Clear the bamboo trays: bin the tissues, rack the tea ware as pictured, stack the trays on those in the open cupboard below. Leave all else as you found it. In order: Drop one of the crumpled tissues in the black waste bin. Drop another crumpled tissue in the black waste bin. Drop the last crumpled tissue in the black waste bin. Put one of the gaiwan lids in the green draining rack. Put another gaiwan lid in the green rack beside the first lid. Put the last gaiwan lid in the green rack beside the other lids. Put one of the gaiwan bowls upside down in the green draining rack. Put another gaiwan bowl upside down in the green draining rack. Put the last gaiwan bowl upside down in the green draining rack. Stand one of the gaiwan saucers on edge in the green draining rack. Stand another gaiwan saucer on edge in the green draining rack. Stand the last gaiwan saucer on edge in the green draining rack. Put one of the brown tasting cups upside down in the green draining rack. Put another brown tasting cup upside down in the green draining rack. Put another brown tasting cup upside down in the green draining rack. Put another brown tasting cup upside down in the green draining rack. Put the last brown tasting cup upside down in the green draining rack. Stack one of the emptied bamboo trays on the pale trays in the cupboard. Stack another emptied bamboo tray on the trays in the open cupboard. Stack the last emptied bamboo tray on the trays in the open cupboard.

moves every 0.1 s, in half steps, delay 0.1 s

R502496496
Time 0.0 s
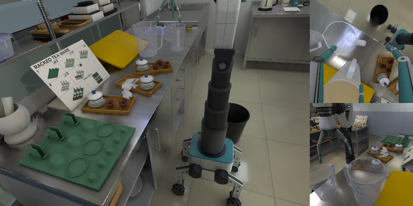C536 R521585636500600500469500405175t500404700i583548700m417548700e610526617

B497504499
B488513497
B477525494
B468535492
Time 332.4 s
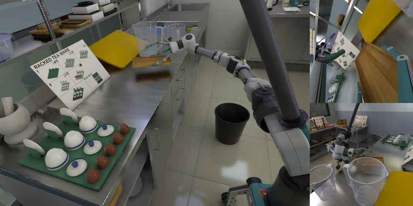C536 R480627573404526490526597503144t500432704i575535701m424536701e616635524

R571470386501468499500m528492504
R579492369501462499500
R580500361501460499500
R580502361501458499500
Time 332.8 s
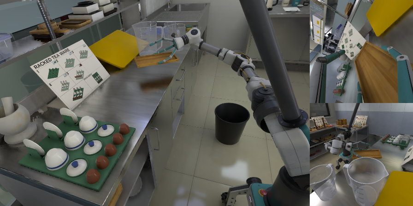C536 R490620556407527476526596508144t500432704i575535701m424536701e626633523

R579506360501458499500
R576508360500458497500e552500488
R570514358500460497500
R563518354501460499500
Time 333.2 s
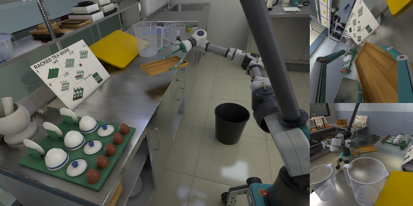C536 R504621532415528455524596514144t500432704i575535701m424536701e639631521

R556524352500462500500
R550528350500464500500
R543534351500466497500
R537538349500468497500e517506494
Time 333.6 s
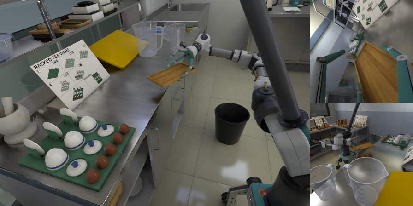C536 R514626507426529439521596520144t500432704i575535701m424536701e648631518

R532542349501468499500
R525546348500470500500
R518552349500474500500
R508558348500476497500
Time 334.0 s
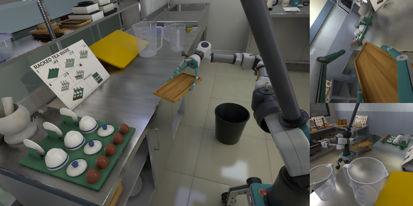C536 R520633481439530427518595524144t500432704i575535701m424536701e652632517

R499564351501480499500
R488570355501482499500
R480574358500484500500
R474576358500486500500
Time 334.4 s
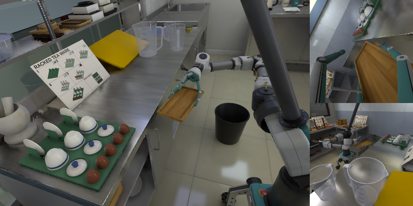C536 R521644456448531420516595526144t500432704i575535701m424536701e649632518

R468578361500490500500
R464580365500492500500
R459582368
R452584370
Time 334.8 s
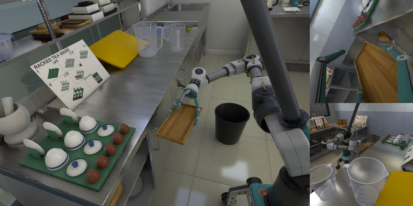C536 R516657433454530416514595527144t500432704i575535701m424536701e635634522

R448586372
R443586376503502500500e358546499
R439588378503504500500e354550489
R434586381503508500500e351550478
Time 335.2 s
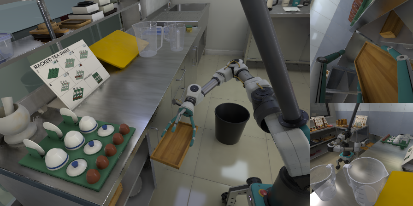C536 R508672411455530416514595526144t500432704i575535701m424536701e614642524

R430586382500512500500
R423582384500518500500
R417578387500524500500
R406572393501534501500
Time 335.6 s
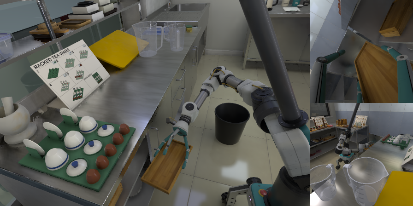C536 R496687392451530418516595526144t500432704i575535701m424536701e588651519

R399566400503542500500e353548412
R392554413501550499500e359544401
R394542429501554499500e373544395
R412528451501550501500e402536408
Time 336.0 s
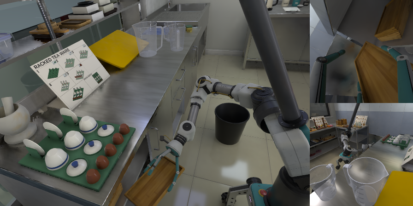C536 R478699376435531430521595522144t500432704i575535701m424536701e563659505

R437516468501538501500
R464504486501524501500
hold
hold
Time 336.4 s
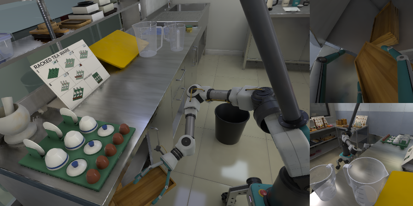C536 R465704370421531447525595517144t500432704i575535701m424536701e549663492

R499496499500502500500
hold
hold
hold
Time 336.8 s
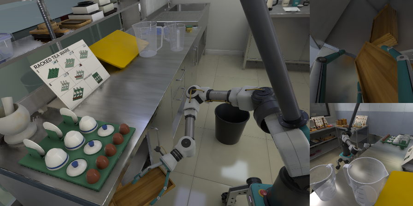C536 R464704370420531449526595517144t500432704i575535701m424536701e548664491

hold
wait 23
R483496501499512501500
R460494501499524501500
R425492504499544504500
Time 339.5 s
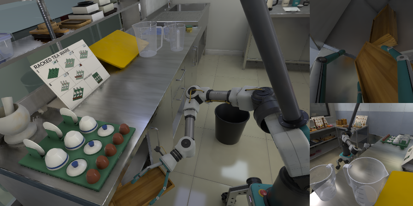C536 R462704370418530451526595516144t500432704i575535701m424536701e548664491

R398490503499556504500
R374490508500566503500e428526381
R360490512500568503500e429520368
R353490516500564503500e435512365
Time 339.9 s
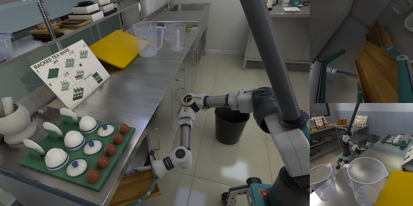C536 R444703373407529478528596506144t500432704i575535701m424536701e539668477

R351494522500560503500e444510363
R349498526500554500500e453504366
R350498529500548500500e460500364
R358496529500542500500e469494364
